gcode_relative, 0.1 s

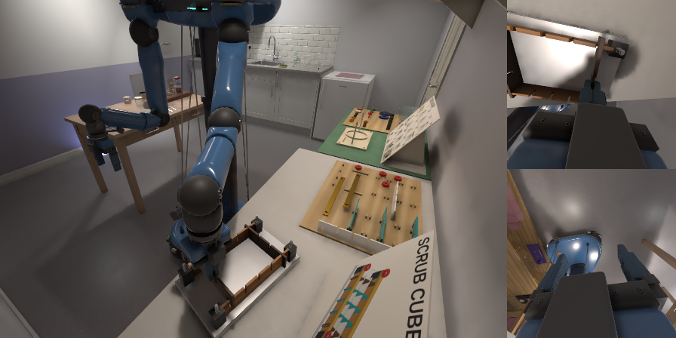R 396 -237 880, 0 0 -100, 0 -100 0, 94. L 641 461 912, 0 0 -100, 93 -36 0, 5. Base. Camera 902 692 1400, -77 -37 -53, -44 90 1

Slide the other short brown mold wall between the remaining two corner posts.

T2 G91 G1 X0.3 Y0.1 Z-2.3 A0.0 B0.0 C0.0 S0.0
